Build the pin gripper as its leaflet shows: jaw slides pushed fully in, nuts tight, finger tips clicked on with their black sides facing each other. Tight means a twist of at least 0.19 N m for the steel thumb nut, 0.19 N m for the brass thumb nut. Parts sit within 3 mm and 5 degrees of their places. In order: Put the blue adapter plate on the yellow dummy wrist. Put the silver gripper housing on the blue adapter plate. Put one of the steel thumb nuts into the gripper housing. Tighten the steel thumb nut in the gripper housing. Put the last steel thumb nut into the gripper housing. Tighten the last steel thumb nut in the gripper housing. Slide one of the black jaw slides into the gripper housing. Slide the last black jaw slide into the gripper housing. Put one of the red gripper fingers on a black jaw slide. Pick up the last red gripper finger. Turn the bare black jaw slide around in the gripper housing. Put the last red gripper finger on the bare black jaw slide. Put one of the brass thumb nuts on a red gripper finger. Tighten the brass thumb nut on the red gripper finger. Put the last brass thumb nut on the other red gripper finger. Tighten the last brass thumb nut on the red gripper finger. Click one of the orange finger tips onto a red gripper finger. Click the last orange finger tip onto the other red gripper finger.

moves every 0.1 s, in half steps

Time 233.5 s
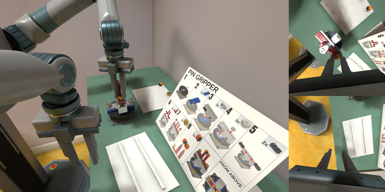C533 R458595316500600500600500509045e426501242 L472593392500600500597500476023e446489464

hold
hold
hold
L498500501500546500500
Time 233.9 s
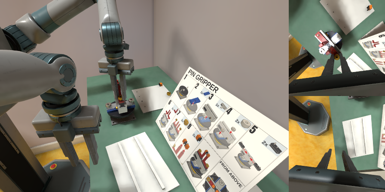C533 R458595316500600500600500509045e426501242 L472594392500600500597500477023e446489464

L498500501500594500500e511528513
L498500501500632500500
L497500503500648500500
L497500503500652500500e513544519
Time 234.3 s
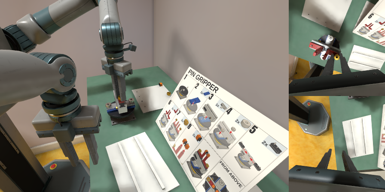C533 R458595316500600500600500509045e426501242 L472594392500600500570500428023e447494466

L497500503500654500500
L497500503500656500500e511540515
L497500503500656500500
L497500503500656500500
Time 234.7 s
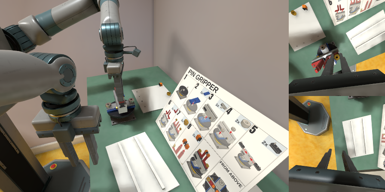C533 R458595316500600500600500509045e426501242 L472594392500600500494500400023e449500469

L497500503500656500500e508536512
L497500503500656500500
L497500503500656500500
L497500503500656500500e508532506
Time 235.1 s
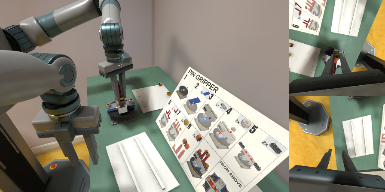C533 R458595315500600500600500509045e426501242 L472594392500600500422500437023e450505471

L497500503500656500500
L497500503500656500500
L497500503500656500500e508532504
L497500503500656500500
